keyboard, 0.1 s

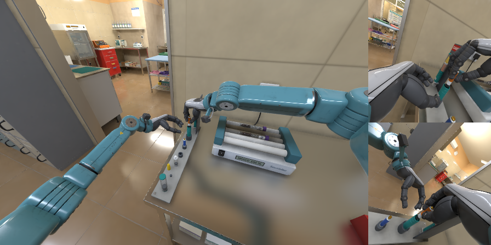R 26 318 453, -15 96 23, -65 -27 71, 4, tips 15 37 125, 24 54 126, 7 57 126. L -23 372 462, 90 43 -13, -14 0 -99, 38, tips 15 -20 124, 21 -73 125, 4 -73 125. Base. Head -10 36. Camera 449, 0 59 80, 100 0 0

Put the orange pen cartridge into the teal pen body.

R> f4 x4
